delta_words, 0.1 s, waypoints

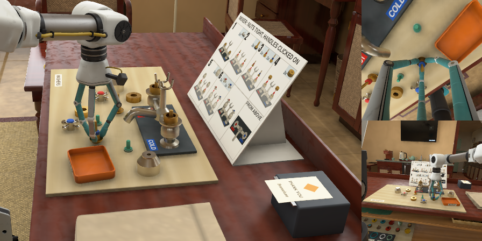R -180 596 1067, 0 100 0, -87 0 -49, 19, tips 0 -15 199, 15 8 200, -13 8 200. Base. Camera 626, 3 45 89, 100 -6 0

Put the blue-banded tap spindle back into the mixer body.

R up 1 tipaway 0 close 15t500508498i488493496m513493495 B501500500
